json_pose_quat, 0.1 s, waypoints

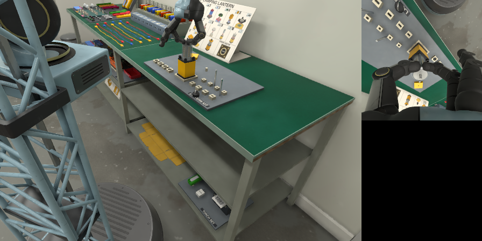R 567 -208 980, 0 9 -100, -17 98 8, 1, tips 0 -14 157, 30 94 176, 0 10 159, -30 95 176. Camera -335 -523 1288, 75 27 -60, 36 -93 2
{"arm": {"position": [0.567, -0.208, 0.980], "rotation": [0.006, -0.085, 0.995, 0.042], "gripper": 0.001, "thumb": [0.000, -0.014, 0.157], "index": [0.030, 0.094, 0.176], "middle": [0.000, 0.010, 0.159], "ring": [-0.030, 0.095, 0.176]}}

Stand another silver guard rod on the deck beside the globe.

{"arm": {"position": [0.568, -0.208, 0.974], "gripper": 0.000, "thumb": [0.000, -0.009, 0.154], "index": [0.030, 0.094, 0.177], "middle": [0.000, 0.001, 0.154]}}
